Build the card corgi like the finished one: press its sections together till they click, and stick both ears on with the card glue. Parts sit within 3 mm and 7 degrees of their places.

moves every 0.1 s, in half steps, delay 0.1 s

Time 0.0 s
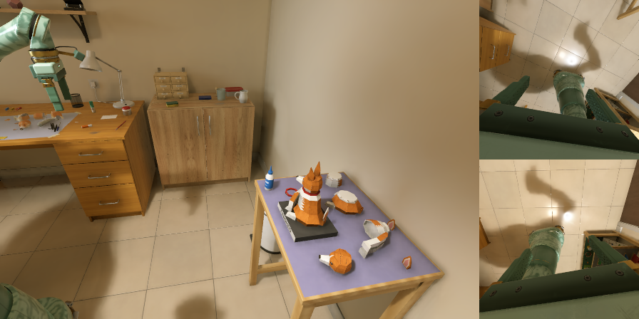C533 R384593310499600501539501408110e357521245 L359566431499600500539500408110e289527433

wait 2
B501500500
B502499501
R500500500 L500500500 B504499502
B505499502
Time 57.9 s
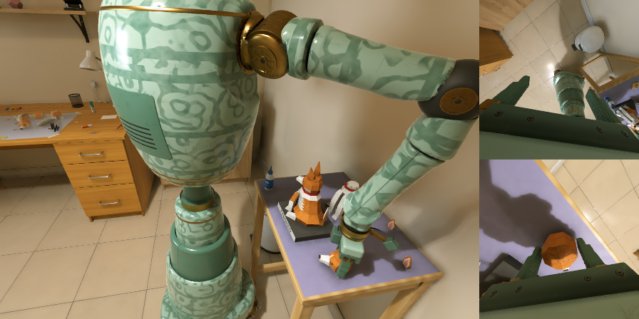C533 R577649349500600500467500406067e585523337 L482566536499600499582500443110e417537524

hold
hold
R499500498500500500497
hold
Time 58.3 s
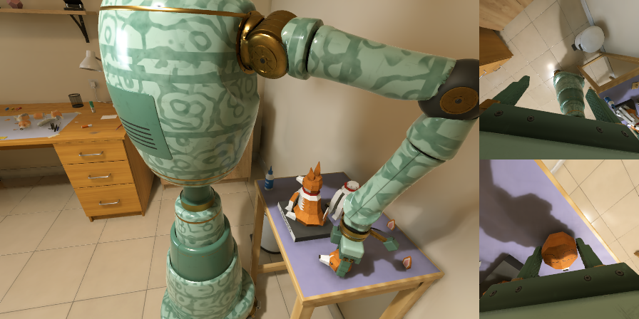C533 R577649349500600500466500406064e585523337 L482566536499600499582500443110e417537524

R500500500500500500497
hold
R500500500500500500497
hold
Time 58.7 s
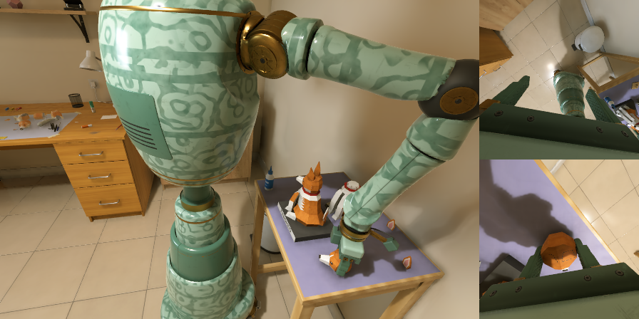C533 R577649348500600500466500406058e585523337 L482566536499600499582500443110e417537524

hold
R500490500
R500472500
R502448506500496500500
R508424517500490500500
R515412534500480500500e477426470
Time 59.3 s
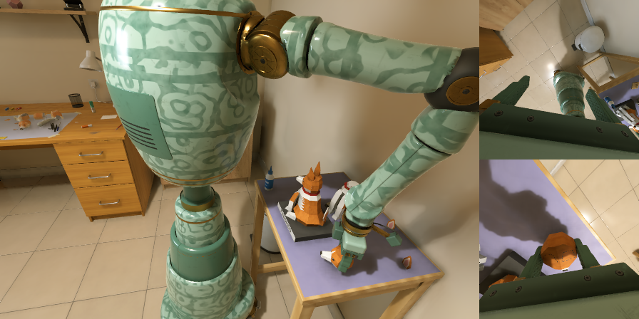C533 R577643349500600500468500405058e584517334 L483566536499600499582500443110e417537524

R523416550498470501500
R529426565500464503500
R535438576501464502500
R540448585500462500500
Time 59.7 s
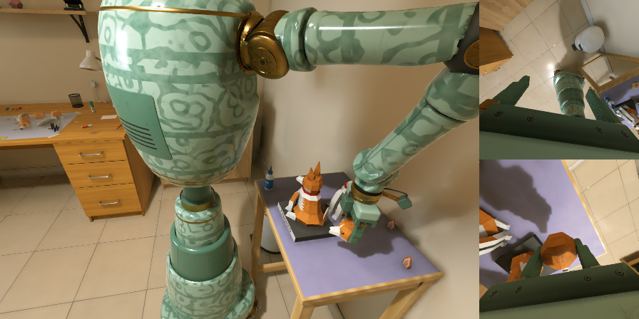C533 R582625359500600500487500401058e581504330 L482566536499600499582500443110e417537524

R542456589500462500500
R542464591500464500500
R544470595500464500500
R543476593500464500500
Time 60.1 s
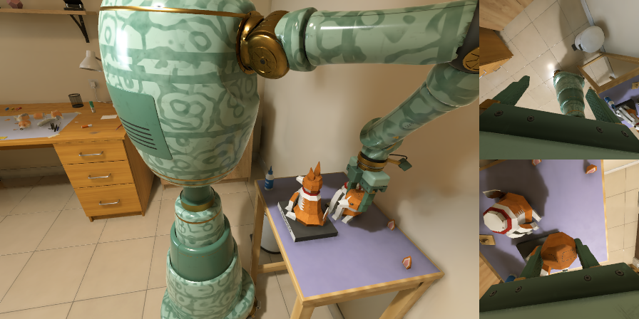C533 R592615379500600500516500401058e583504333 L482566536499600499582500443110e417537524

R544480595502466499500
R542488589502472499500
R535498576500482500500
R524512555500492500500
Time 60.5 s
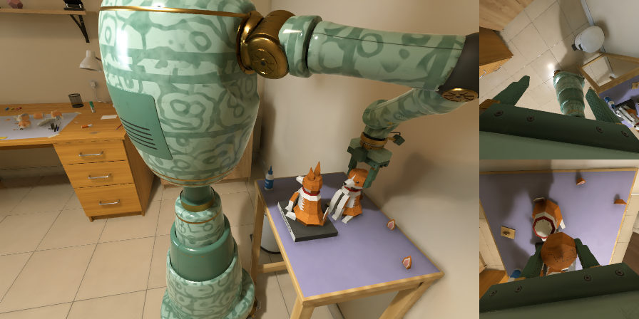C533 R601611399500600500540500409058e588516340 L482566536499600499582500443110e417537524

R512522526
R505520506
hold
hold
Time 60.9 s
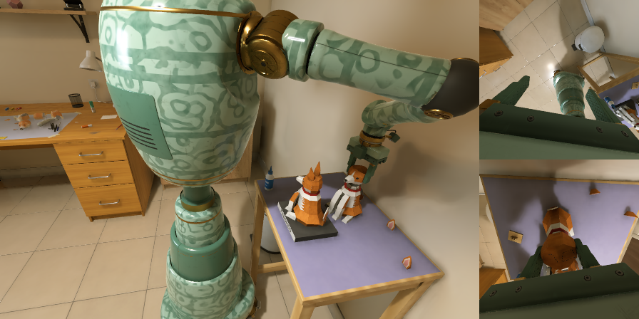C533 R605615407499600500544500410058e590524345 L483566536499600499582500443110e417537524

hold
R497500500500498500500
hold
hold
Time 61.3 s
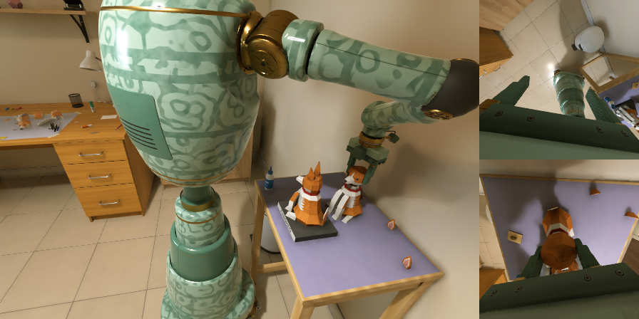C533 R605615407500600500545500410058e590524345 L482566536499600499582500443110e417537524

hold
R496510501502500499500
R493518500
R494520499
R497520500
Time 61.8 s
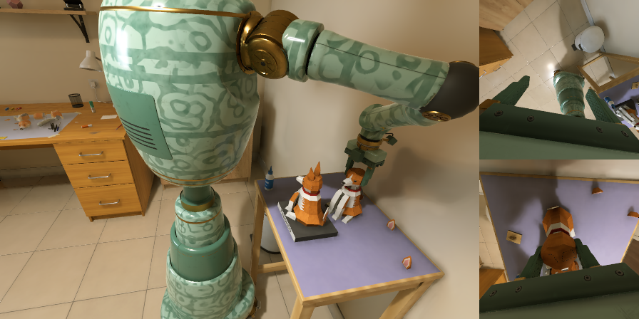C533 R604617407500600501545501410058e590525345 L482566536499600499582500443110e417537524

R500516500
R500512500
R500510500
hold
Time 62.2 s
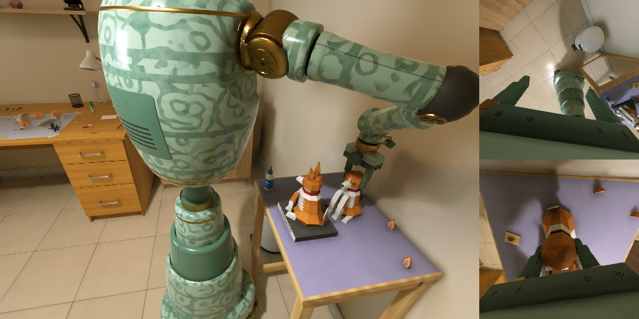C533 R604620407500600501545501410058e590527346 L482566536500600499582500443110e417537524

hold
hold
hold
hold
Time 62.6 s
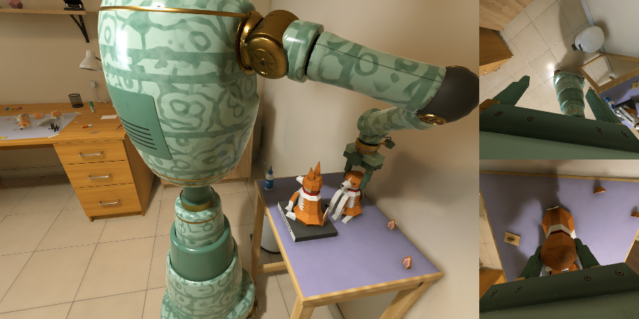C533 R604620407500600501545501410058e590527346 L482566536500600499582500443110e417537524

R500500500
hold
hold
hold
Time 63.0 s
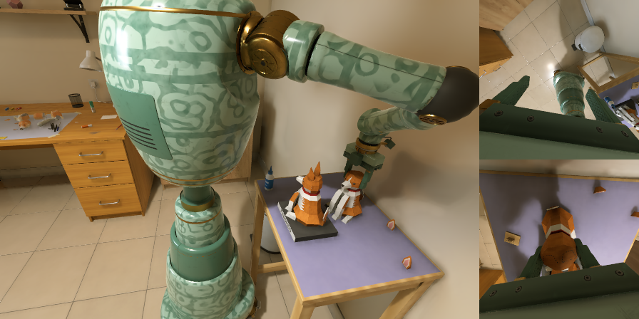C533 R604620407500600501545501410058e590527346 L482566536499600499582500443110e417537524

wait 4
R500500500500500500509
hold
R500498500
R499482498
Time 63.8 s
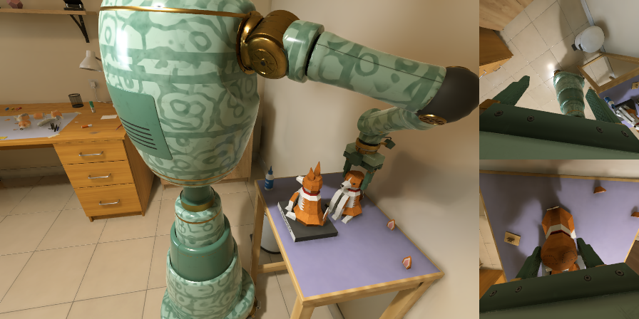C533 R604620407500600501545501410067e590527346 L482566536499600499582500443110e417537524

R499460498
R497444500
R495438504501500502500
R479450516500498503500
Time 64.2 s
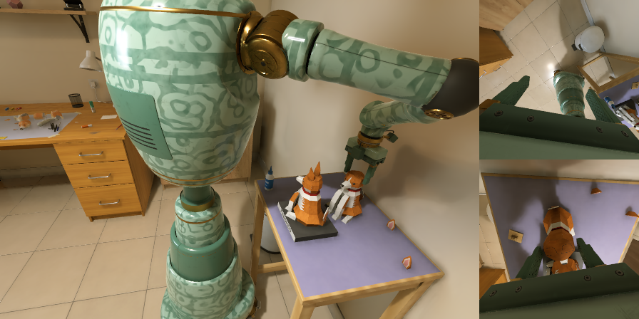C533 R603613407500600501545501410067e590523344 L482566536499600499582500443110e417537524

R453474531495498506500
R434496545488496514500
R421508552481492522500
R417514550478490527500
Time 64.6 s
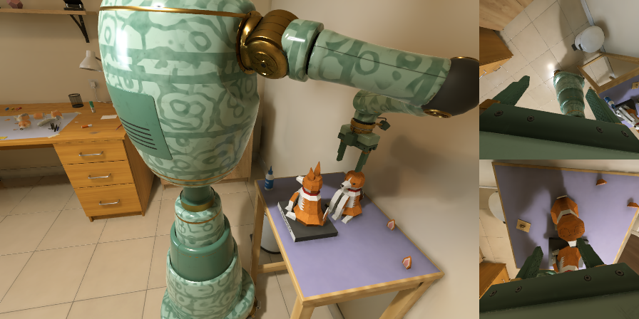C533 R594606413495600497546500411067e591526347 L482566536499600499582500443110e417537524

R419518549477492530500
R422520546477492530500
R424522545477490530500
R424526545479490531500
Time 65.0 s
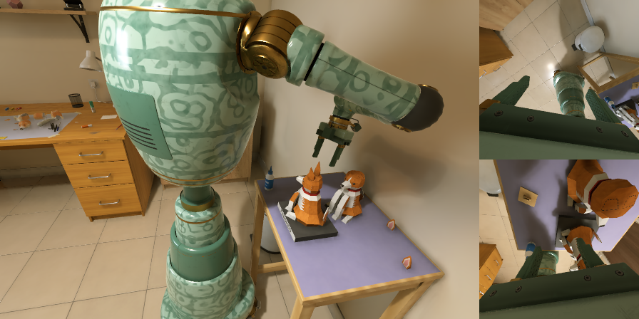C533 R577610424474594479553495415067e593540365 L483566536499600499582500443110e417537524

R427532543479492531500
R430538540480492530500
R433540541481492532500
R436548538481494532500
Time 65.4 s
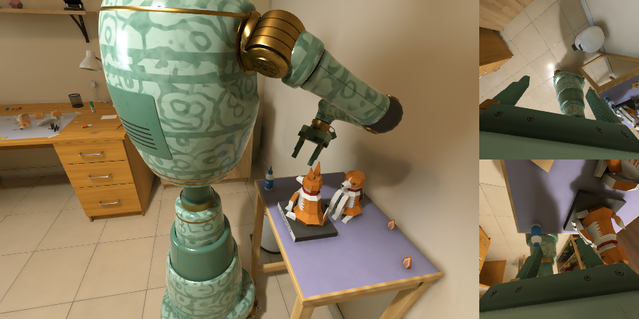C533 R561617434456581462560495420067e589551385 L482566536499600499582500443110e417537524

R443556533483494530500
R449566529485494526500
R456572525487496520500
R469562516493498510500
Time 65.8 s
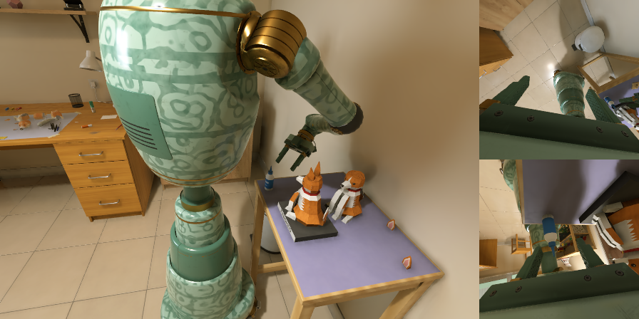C533 R548629442441562449565499424067e577561406 L482566536499600499582500443110e417537524

R482542509498500504500
R494522505
R500508500
hold
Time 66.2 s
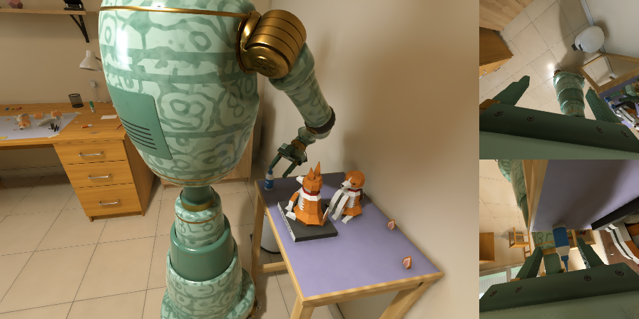C533 R543639445437556446565500424067e566566416 L482566536499600499582500443110e417537524

hold
hold
R494510492502500499479
R487522482
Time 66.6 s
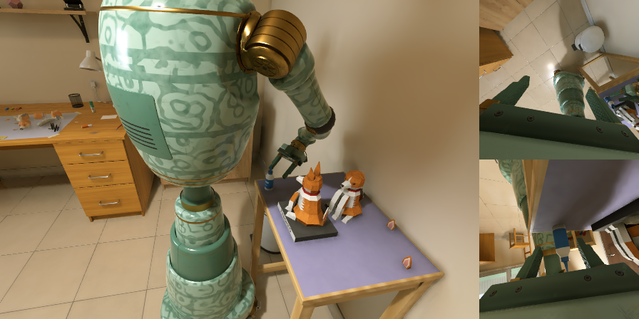C533 R543639445438557446565500424067e566566416 L482566536499600499582500443110e417537524

R478526474
R469524469500502500500
R467516470
R472508473
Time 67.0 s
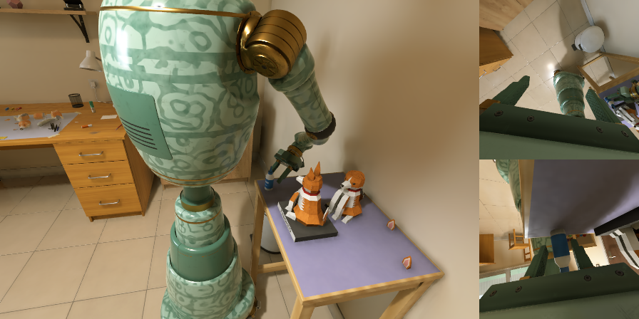C533 R539644439438557447565501424046e566570411 L482566536499600499582500443110e417537524

R478502481
R486500488
R492500493
hold
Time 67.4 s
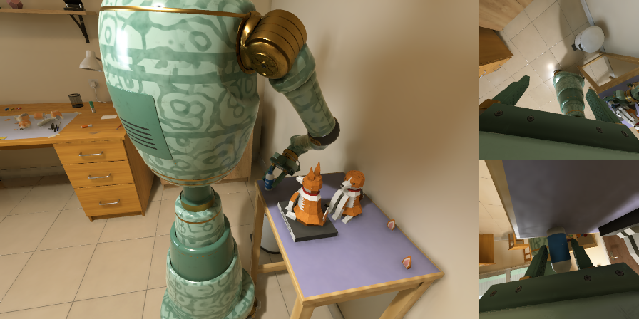C533 R534645435437557447565501424046e567571406 L482566536499600499582500443110e417537524

hold
hold
hold
R500500500500500500496
hold
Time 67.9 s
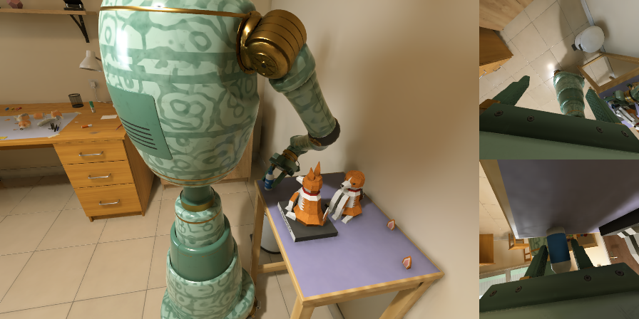C533 R533646435437557447565501424044e567571405 L482566536499600499582500443110e417537524

R499498498502500499496
hold
R500500500500500500496
R500500500
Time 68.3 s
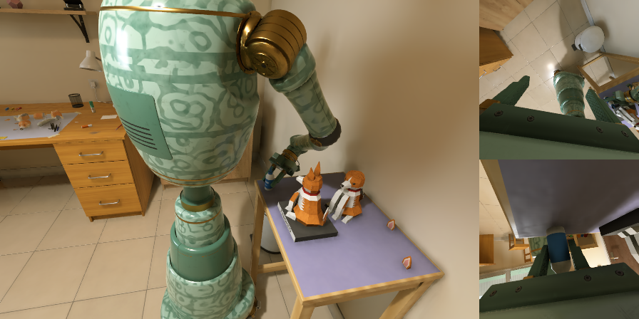C533 R533645435438558448565501424034e567571405 L482566536499600499582500443110e417537524

R500500500500500500496
hold
R500490500500500500496
R500470500
R507446502507506500500
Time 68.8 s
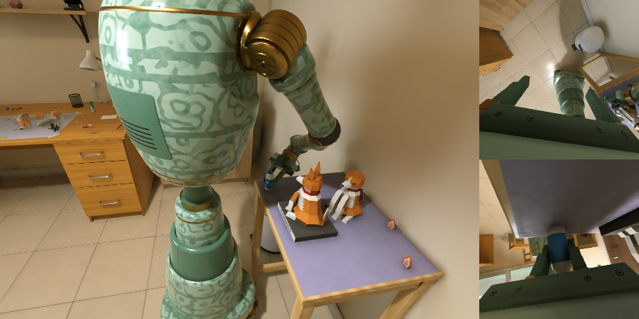C533 R533645435438558447565501424033e568571405 L482566536499600499582500443110e417537524

R516420505514514499500
R530408510527524499506
R544412512542534499500
R556424511552542499500e540458364
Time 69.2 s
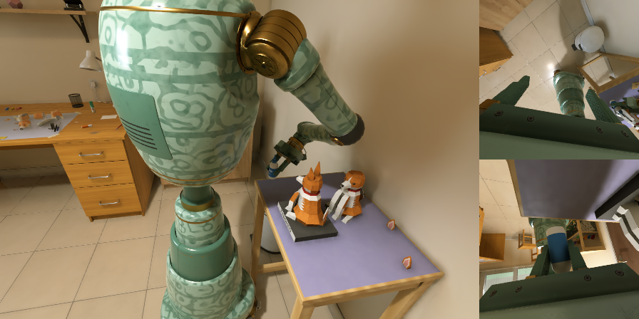C533 R537629436434565462557509418033e580563392 L482566536500600499582500443110e417537524

R564432509555544496500
R572438506556544495500
R578446504555544493500
R583452497557544492500
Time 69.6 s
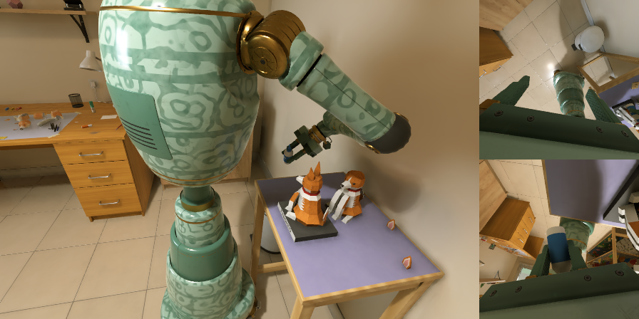C533 R551614438432572512530542414033e586553363 L482566536500600499582500443110e417537524

R587456489558546491500
R584462484553542490500
R578470484546538491500
R570478483541534491500
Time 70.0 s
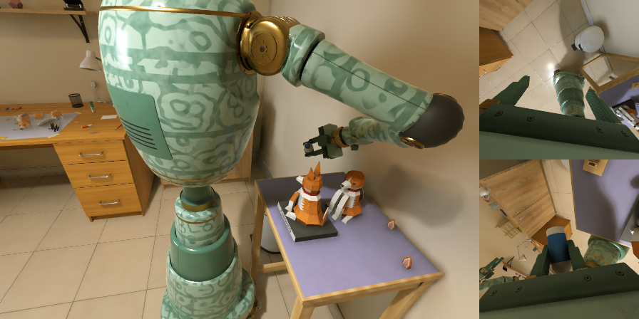C533 R569604436448561560508573432033e585535341 L482566536500600499582500443110e417537524

R564484482537532492500e463506451
R557486479532530493500e437546440
R554486472531530491500e417570440
R559486465534532492500e396590448
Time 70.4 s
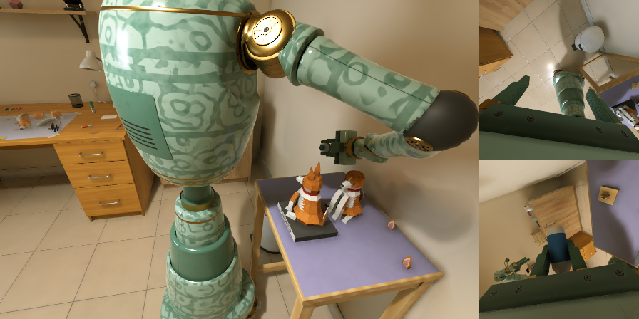C533 R582600433469543585499589454033e577535331 L482566536499600499582500443110e417537524

R573484455543538490500e366618466
R581484438544542489500e358626492
R577488429537536492500e388602517
R566490435526524495500e430572530
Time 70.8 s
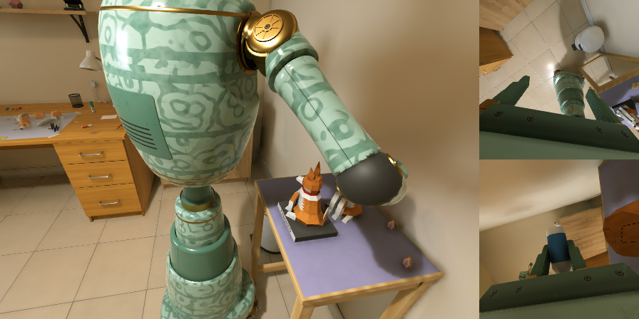C533 R598596422497518598498598482033e551558323 L482566536500600499582500443110e417537524

R546492458513512498500e471542527
R527496479e490520517
R511496494
R502498499
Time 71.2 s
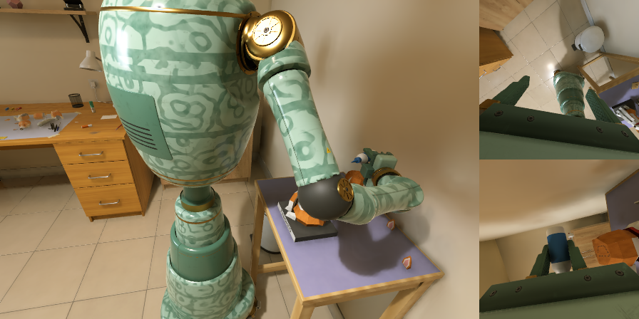C533 R609595412509506599499600494033e542568328 L483566536499600499582500443110e417537524

hold
hold
hold
R508502504500500490500e498516517
R514502509500500477500e497530532
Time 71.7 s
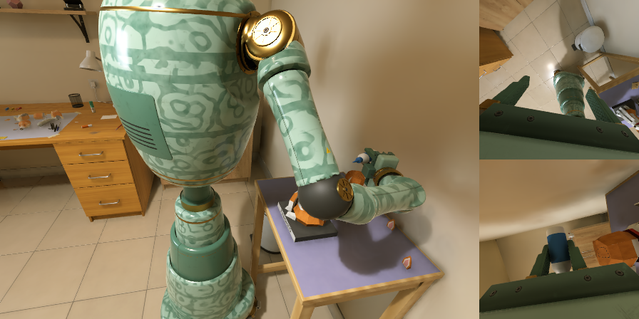C533 R609595412508506599500600494033e542568329 L482566536499600499582500443110e417537524

R515492514498498461500e493536543
R514486515494496449500e493532540
R511482514495496441500e499524531
R508482514496496435500
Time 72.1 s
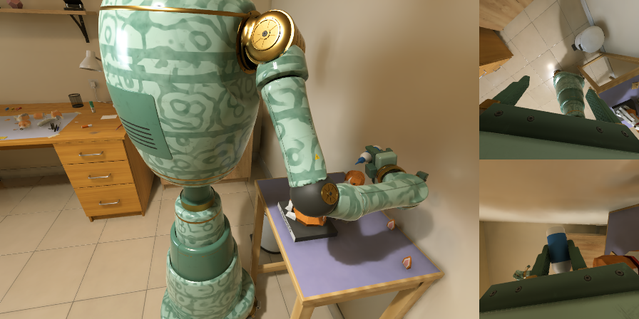C533 R613593415508505600532595492033e541575337 L482566536499600499582500443110e417537524

R504484515496496435500
R500486517496496435500
R496488515496496435500
R494494515496496438500
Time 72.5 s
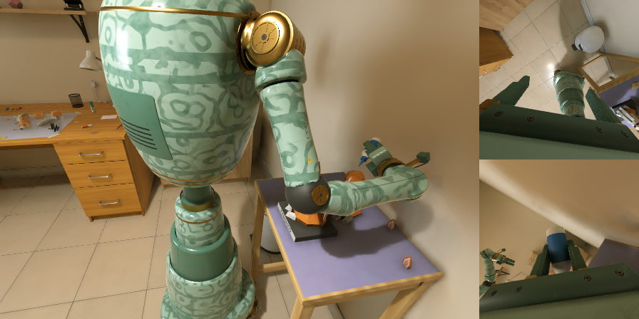C533 R613590418508505600574567491033e540579343 L482566536499600499582500443110e417537524

R496502511496496448500
R497512510498498461500
R500528503500498477500
R502538496500500493500
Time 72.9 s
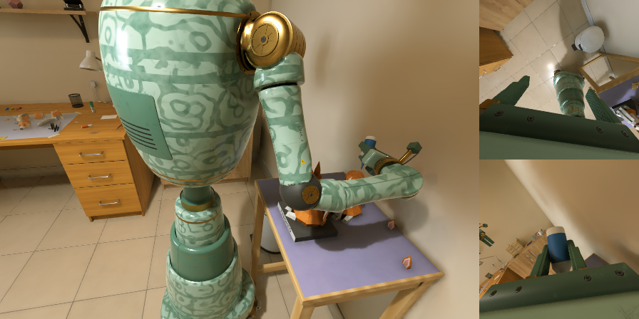C533 R613592421507504600593537492033e539583349 L482566536499600499582500443110e417537524

R500532493499500498500
R497518492
hold
R499504498
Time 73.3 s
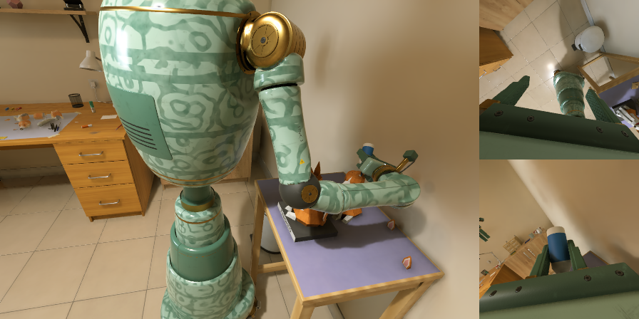C533 R613597419507505600593535492033e539584351 L482566536499600499582500443110e417537524

hold
hold
hold
R502488506
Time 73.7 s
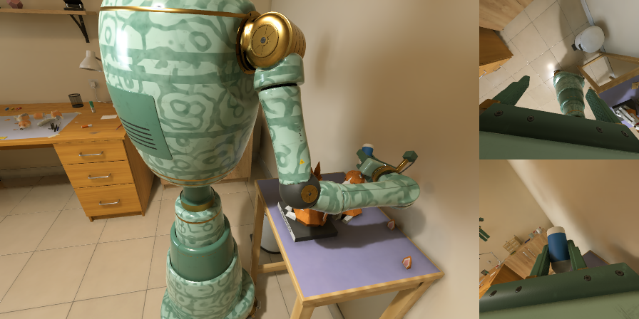C533 R613598419507505600593535492033e539584351 L482566536499600499582500443110e417537524

R504476515
R496478525
R489488528
R484502525
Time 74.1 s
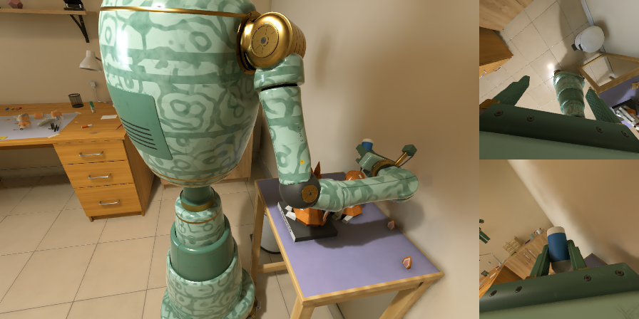C533 R612594423507505600593535492033e539584352 L483566536499600499582500443110e417537524

R483516518
R488518504
R494514495
R498508494
